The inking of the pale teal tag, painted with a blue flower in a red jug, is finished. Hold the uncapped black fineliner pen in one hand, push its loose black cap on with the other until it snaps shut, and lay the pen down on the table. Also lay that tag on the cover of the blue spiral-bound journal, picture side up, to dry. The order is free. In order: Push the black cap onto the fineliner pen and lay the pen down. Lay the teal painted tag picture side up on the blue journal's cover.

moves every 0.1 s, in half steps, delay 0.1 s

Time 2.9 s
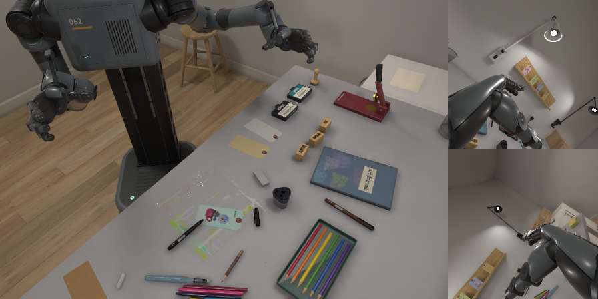C546 R411599381586482452450491414096t517487622i529606624m506607625r482607621e349666487 L540604444457490410410514541096t517513622i529394624m506393625r482393621e474631557

hold
Lm500502500
Lm500519499r501511502
Lm500544486r504542495
Li500501500m500556464r505563468
Lm500543457r504553450
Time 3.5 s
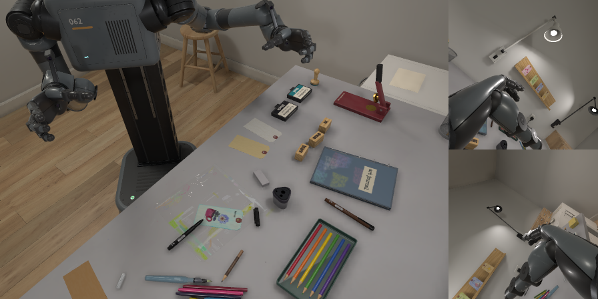C546 R411599381586482452450491414096t517487622i529606624m506607625r482607621e349666487 L540604444457490410410514541076t517513622i529395624m506446601r487448605e474631557

Lm500519468r501525456
L500500500m500505486r500505477
Lm500502494r500501493
Lm500500495r500500495
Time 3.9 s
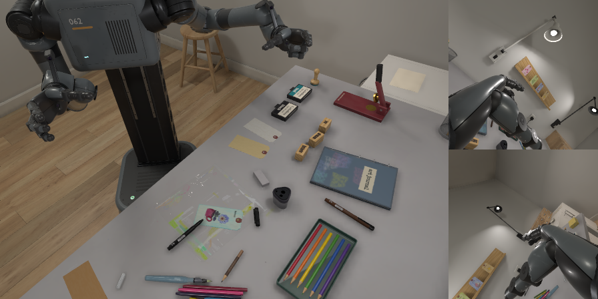C546 R411599381586482452450491414096t517487622i529606624m506607625r482607621e349666487 L540604444457490410410514541071t517513622i529395624m506456579r487461571e474631557

Rm500498500 Lm500500496r500499496
Rm500481499r501490501
Rm500456486r504458495
Ri500499500m500444464r505437468
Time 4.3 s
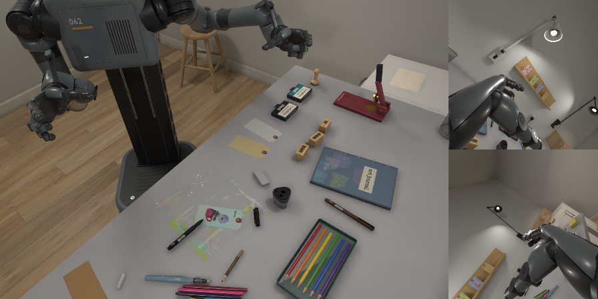C546 R411599381586482452450491414086t517487622i529606624m506574618r485579621e349666487 L540604444457490410410514541071t517513622i529395624m506456575r487460567e474631557

Rm500457457r504447448
Rm500481468r501475453
Rm500495486
Rm500498494
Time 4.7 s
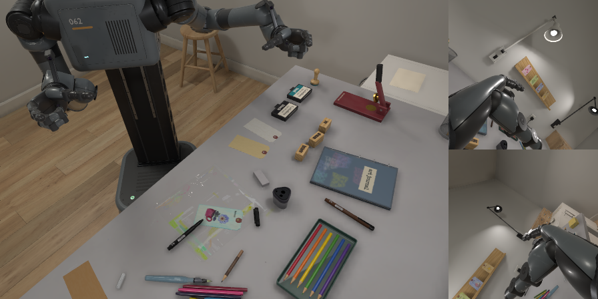C546 R411599381586482452450491414071t517487622i529605624m506544579r487540569e349666487 L540604444457490410410514541071t517513622i529395624m506456575r487460567e474631557

Rm500500495r500500497
Rm500500496 Le495514492
Le488536477
Le483550464
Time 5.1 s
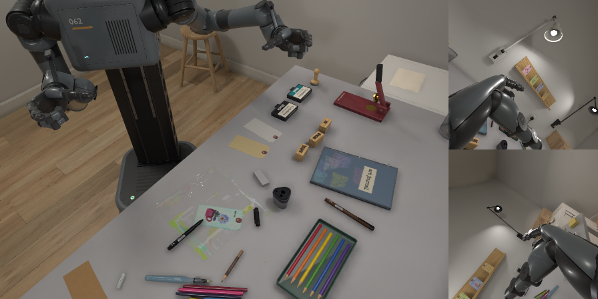C546 R411599382586482452450491414071t517487622i529605624m506544575r487540567e349666487 L540604444457490410410514541071t517513622i529395624m506456575r487460567e473634555

Le481556456
Le480558450
Le481558442
Rt500502500i499496501 Lt500498500i499504501e483554440
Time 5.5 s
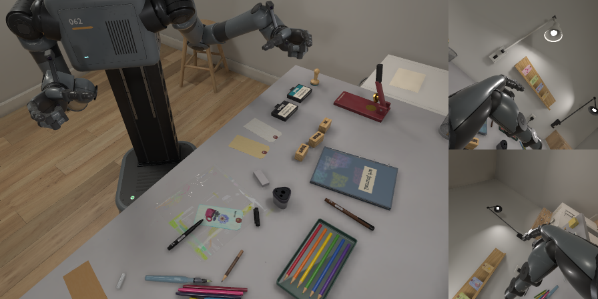C546 R411599381586482452450491414071t517487622i529605624m506544575r487540567e349666487 L540604444457490410410514541071t517513622i529395624m506456575r487460567e468647545

R511506493502498506500t500507502i499488502e482500478 L505508486504498500500t500493502i499512502
R525514484503494512500t500512502i498484499e460498449 L511518467508496501500t500488502i499516499
R542526471504490520500t500514501i499487496e447492417 L518532445514494501500t500486501i499513496
R555536460506488527500i499491493e454486404 L524544426520490502500i499509493
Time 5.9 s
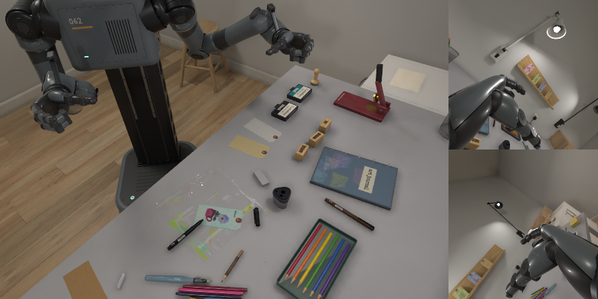C546 R417603378589491455454489412052t517497625i527588623m506544575r487540567e342665477 L542608438459495409409511540053t517503624i527412623m506456575r487460567e472649541

R562538457506486531500t500505499i500496494e468480403 L527550416524488502500t500494500i500504494
R564538459506486531500t500503496i500498496e478474406 L527550416524488502500i500502496
R561540461506486531500t500503494e481468410 L523548416522488502500t500499496
R555542460508486531500t500504493 L517548413522488502500t500499496
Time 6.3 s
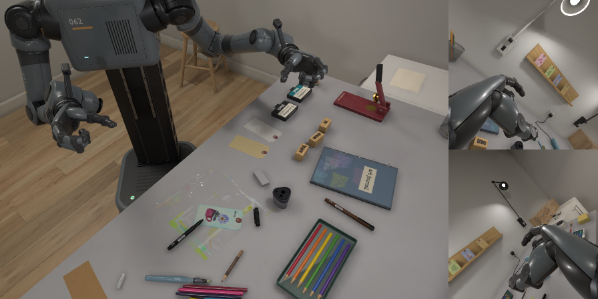C546 R433613369593516466469483406041t517506620i527584617m506544575r487540567e337660456 L548621417467512406406503533043t517496623i527416617m506456575r487460567e484649536

R551542462508486531500t500503498i500498500 L509548410524488502500t500496493
R549542464508486531500t500506501i500494499m500500498r500501499 L503546408526486502500t500496496i500502500
R547542466505484533500t500501498i500501500m500500501r500501500 L497546409526486502500t500494501i500507499m500500499r500500498
R545542468505484533500i500502500m500500501 L493544409528486502500t500500499i500500501m500499500r500501500
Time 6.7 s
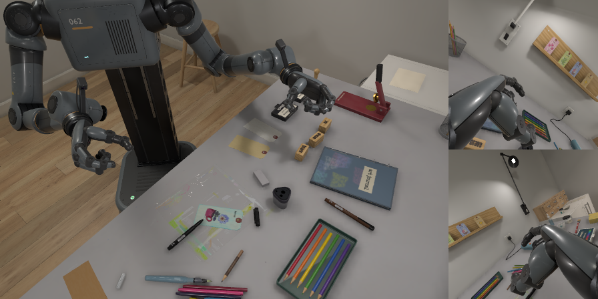C546 R442622362590536477482483403035t517510619i527581616m506544574r487541566e335651440 L549631400474527407403497526038t517491619i527418617m506456575r487460567e486658515

R539542467508486531500m500500501r500500501 L487542411528486502500t500500497i500498500m500500501r500500501
R537542469508486531500e507446438 L481542414528486502500m500500501r500500501
R533542469506486531500e509444441 L473540418530486502500
R531540468506486531500 L464538421532486503500
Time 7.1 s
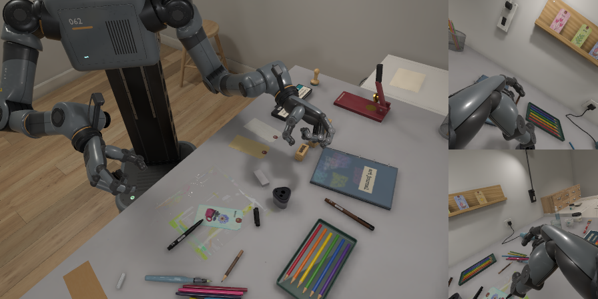C546 R451634355580559490498485401038t517509616i527584617m506544575r487541567e337640427 L544642379484549414401490513038t517491616i527416617m506456575r487460567e487661494

R527540468508486531500 L458536428532486503500
R523538470508486531500 L455534436532484503500
R518538471506486531500 L452530448534484503500
R518538471506486531500 L449526456534486503500e497484434
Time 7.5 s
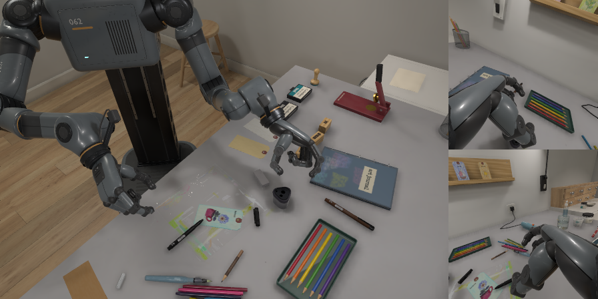C546 R455642349567574500510491401038t517509616i527584617m506544575r487541567e343628417 L535649368491566426401487500038t517491616i527416617m506456575r487460567e485660476

R514536471506486531500 L449524466534486503500e497482438
R512532471506486531500 L448522474534486503500e491480439
R508532471506486531500 L445518482532486503500
R506530470506486531500 L447514488532486503500
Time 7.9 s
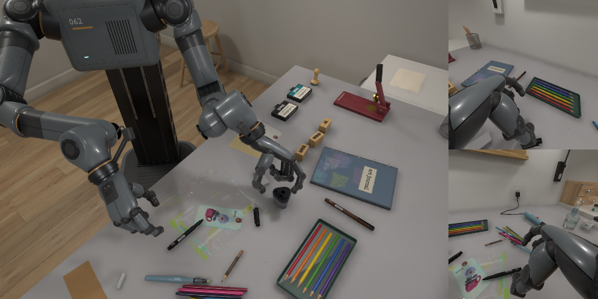C546 R458650343548587510522499403038t517509616i527584617m506544575r487541567e352618412 L524655362498582443402487486038t517491616i527416617m506456575r487460567e483656463

R503528468506486531500 L446512494534486503500
R502526470506486531500e569450492 L448510498534486503500
R502522476506488527500e564452499 L458508501528488504500
R501514482503492518500 L468504501520490504500
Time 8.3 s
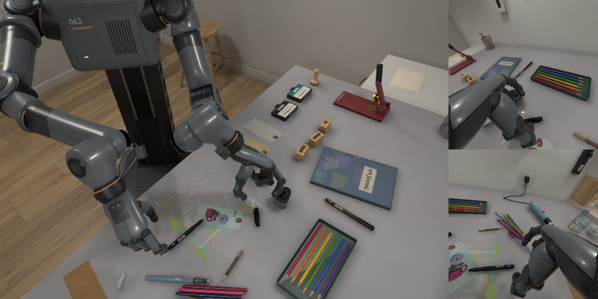C546 R457657337525595519532511406038t517509616i527584617m506544575r487541567e366608410 L513658363501594466405491472038t517491616i527416617m506456575r487460567e478651452

R499508490501496510500 L482502501512494501500
hold
hold
hold
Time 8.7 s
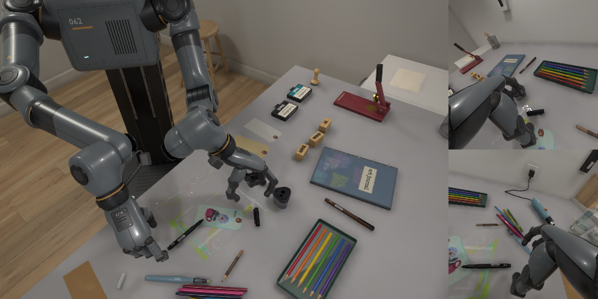C546 R457658336522596520533512406038t517509616i527584617m506544575r487541567e371606410 L511658363502595469405492470038t517491616i527416617m506456575r487460567e477650450

R504504502t500504494i500496494 L500504500t500496494i500504494
R506508504500498500500t500510492i499490492 L502510500500502500500t500490492i499510492
R507514507t500511493i499488493 L504516498t500489493i499512493
R509518509500498500500t500511496i499489497 L504520498500502500500t500489496i499511497
R509520511498498500500t500506499i500495500 L504524498t500494499i500505500
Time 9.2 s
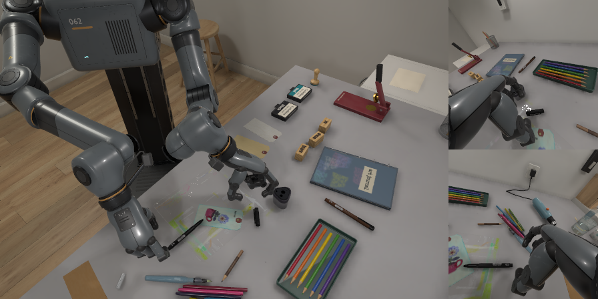C546 R459660337521596520534512407023t517518608i526573609m506544575r487541567e372607411 L512660362501595469405492471023t517481608i526427609m506456575r487460567e477651451

R509520511498498500500i500495500 L504524498500502500500i500505500
R509520509500496500500 L504522498500504500500
R509520509t500501500 L504522498t500499500
R509520511500498500500t500502500 L504524498t500498500
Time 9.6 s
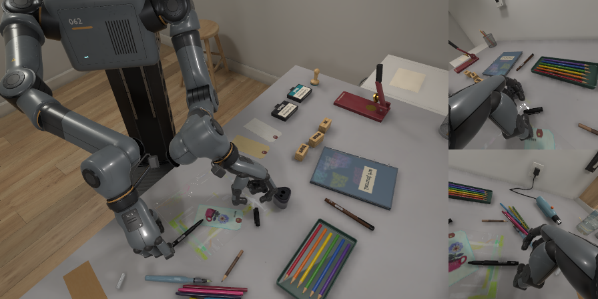C546 R461665339521596520536512408015t517523608i526567609m506544575r487541567e373609412 L513666362501595469404492473015t517477608i526433609m506456575r487460567e477652453

R509520511t500503500 L504524498t500497500
R509520509500498500500t500500499i500498499 L502522498500502500500t500500499i500503499m500500499
R509520509t500504498i499494498m500500497r500500498 L504522498t500496498i499506498m500500497r500500497
R507520509t500500499i500499500m500500499r500499500 L504522498t500499500i500501500m500500499r500500499
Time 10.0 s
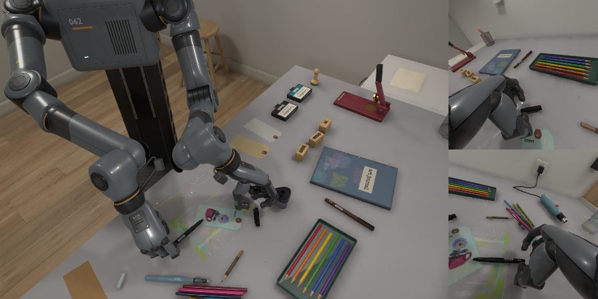C546 R463669341521596521537512408013t517525607i526566608m506544575r487541567e375611413 L514671362500595469404492473013t518475607i526435608m506456575r487460567e477652454

R507520507t500504499i500497499m500500499r500500498 L504522498i500498501m500500501r500500501
R505518506t500500501i500503501m500500502r500500501 L502520498r500500502
R504516506 L500516500r500500501
R502514502m500500501 L500514500
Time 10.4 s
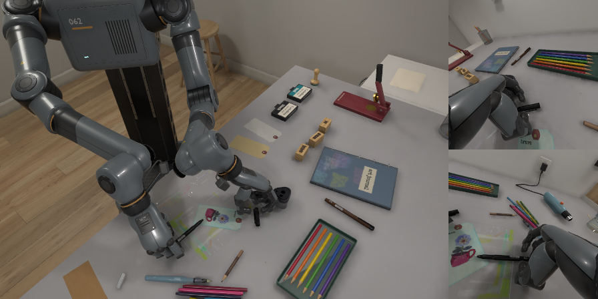C546 R464674343521596521537512408010t517527607i526565608m506544575r487540566e376613415 L515676361500595470404492473012t517473608i526434609m506456575r487460567e477653455

R502512500 L500512500
R500508500t500499500 L500508500e508502505
R500506502 L500504500
L500504500
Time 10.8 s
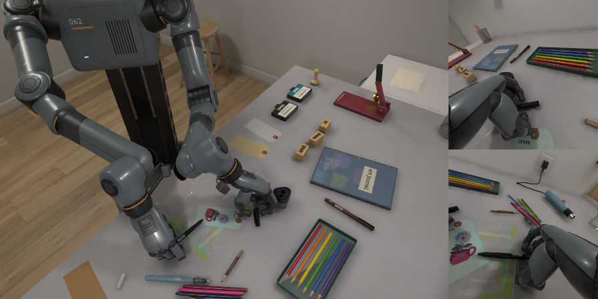C546 R464676343521596520537512408011t517527607i526566608m506544575r487540567e377614415 L515677361500595469404492473012t517473608i526435608m506456575r487460567e477653455

hold
Ri500501501 Li500499501
hold
Rt500502500i500498501 Lt500497500i500502501
Rt500505500i500496500 Lt500495500i500504501
R502502500i500495500 L500504498i500505500
Ri500495500 Li500505500
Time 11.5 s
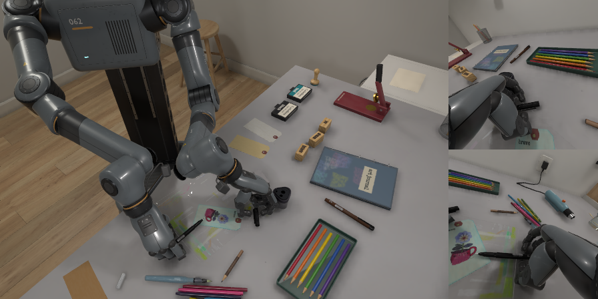C546 R464676343521596520537511408006t517530607i525562608m506544575r487540567e377614415 L515677361500595469404492473006t518470608i525438609m506456575r487460567e477653455

Ri500496500 Li500505500
Rt500501500i500496500 Lt500499500
Rt500502500i500496500 Lt500499500i500504500
Rt500503500i500496500 Lt500497500i500504500
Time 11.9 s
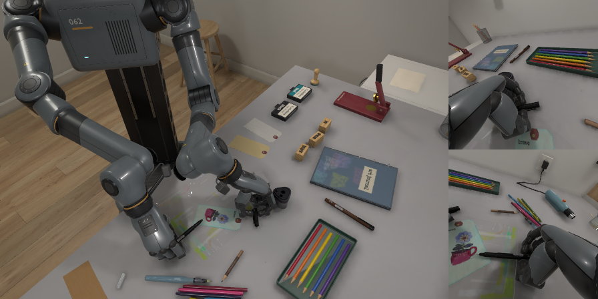C546 R465676343521596520537512408002t518532607i525558608m506544575r487540567e378614415 L514677361500595469404492473002t518468607i525443608m506456575r487460567e477653455

Rt500504500i500496501 Lt499500500i500501500
Rt500500499i500499500 Lt500497498i500502498m500500498r500500498
Rt501503498i500498498m500500498r500500499 Lt501494497i500505496m500500497r500500497
Rt501506497i500495496m500500497r500500497
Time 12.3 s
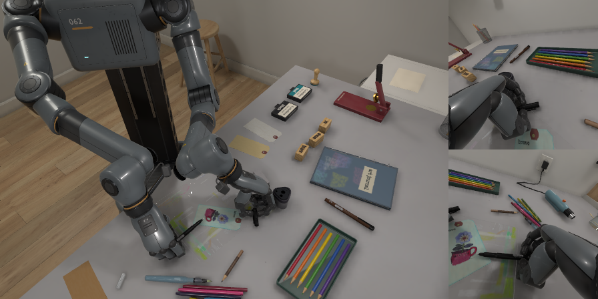C546 R465676343521596520537512408000t517533607i525555609m506544575r487540567e378614415 L514678361500595469404492474001t518468607i525444607m506456573r487460565e477653455

Rt501509497i499493496m500500497 Lt501492497i500506497m500500497r500500497
R500498500t501509496i499493496m500500497r500500497 L502498500t501491497i499506498m500500497r500500497
R500494500m500500497r500500497 L502492500t501491496m500500497r500500497
R500490500t502508497i499492496m500500497r500500497 L502482500t501491496i499506498m500500497r500500497
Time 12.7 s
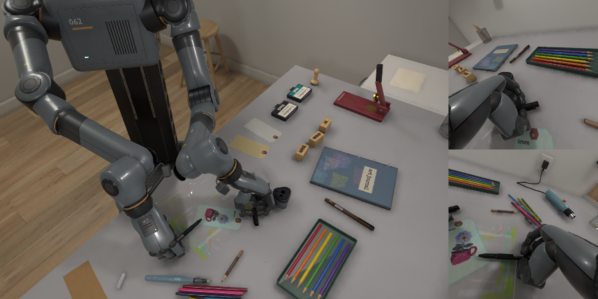C546 R465676343521596521537512408000t517535607i525555608m506544571r487540563e377614415 L515677361500595470404492473000t517467607i525446607m506456570r487460562e477653455

R500486500t502505499i500495498m500500497r500500497 L500470500t502494498i500503500m500500497r500500497
R500482500t502503499i500496498m500500497r500500497 L500456502t502496498i500502500m500500497
R500478500m500500497 L500448502500502502500m500500497r500499497
R500472500t501504498m500500497r500501497 L500452500502508504500m500500497
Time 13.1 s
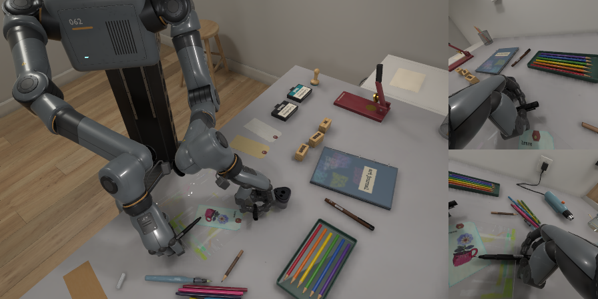C546 R465673343521596520537512408000t517534607i525555608m506544567r487540559e376613414 L515670361500595469404491474000t517467607i525446608m506456567r487460559e478652453

R500468500m500500497 L500462500504516504500
R502466502 L498472500507524509500t501495498m500499498r500499499
R502466502498502500500m500501498r500501499 L498482500509530511500
R504470500494506498500 L496486498509532511500i500503500r500499499
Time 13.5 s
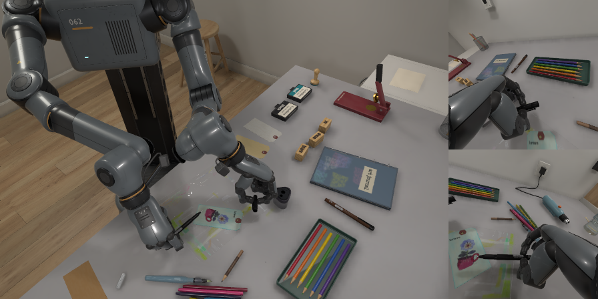C546 R465666343521596520537511408000t517534607i525555608m506544564r487541557e374611413 L514662361491596474402487487000t517465607i525446608m506455564r487458557e480650451

R508474501492508495500 L496488500509534511500i500504499r500499500
R510478501491510493500 L496486500509534513500t501496499
R512482501489512491500 L498486498509532513500i500505498
R514486503487514491500 L498488498509532513500e521484494
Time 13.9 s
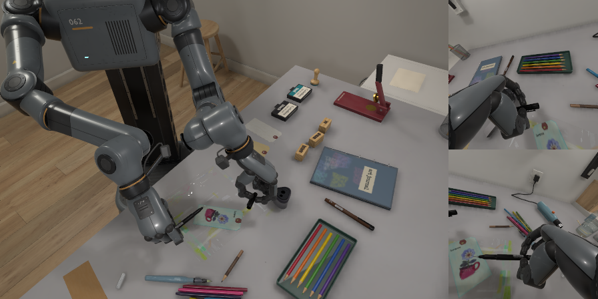C546 R467660343526596511530503405000t517534607i525555608m506545563r486542557e371611412 L513659361475596486404477513000t517465607i525446609m506455563r486457557e483648450

R516488503487514491500 L496488498509532513500
R516486501487514491500 L496488498509534511500
R516486501487514491500 L496488498509534511500
R514488501487514491500 L496488498509532513500
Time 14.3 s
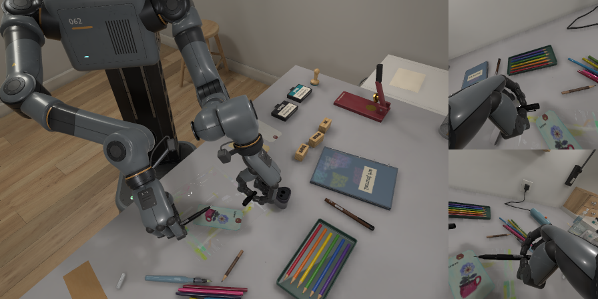C546 R470657343532595500520493402000t517534607i525555608m506545563r486542557e370614413 L512657361466594499411468532000t517465607i525446609m506455563r486457557e487644448

R516488503487514491500 L496488498509532513500
R516486503487516491500e508504503 L494486498509532511500
R516486503487514493500 L496488498509532511500
R512488501489512493500 L496490498505526508500
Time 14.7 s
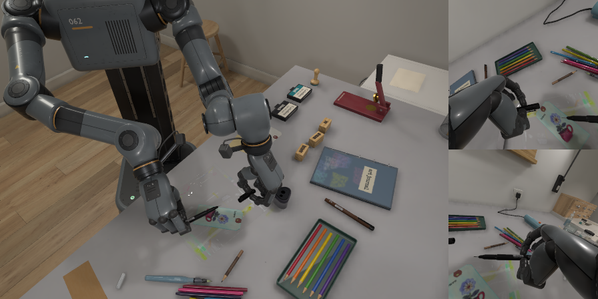C546 R474654343538592486508482402000t517534607i525555608m506545563r486542557e371615414 L510654361459590514424458549000t517465607i525446609m506455563r486457557e490639444

R508494501492508495500 L496492500504518506500
R504498500496504498500 L498496500504510504500
hold
hold
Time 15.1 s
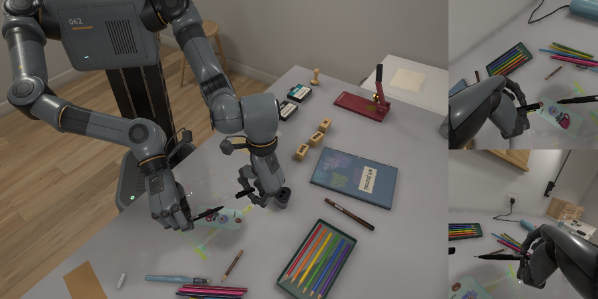C546 R476653342540590480503477403000t517534607i525555608m506545563r486542557e373616414 L510653361457588522432453556000t517465608i525446609m506455563r486457557e490637442

hold
L494504496500502496500
L491508491503506492500
L489508489505508492500
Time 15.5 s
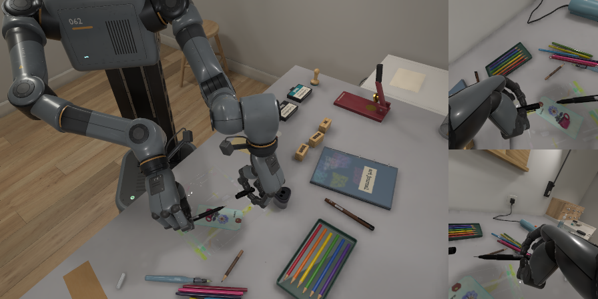C546 R476653343540590480503477403000t517534607i525555608m506545563r486542557e372616414 L509654360460589524432454557000t517465608i525446609m506455563r486457557e490637442

L489508491505506492500
L489508491503506492500
L489508491503508492500
R500498500 L493504493
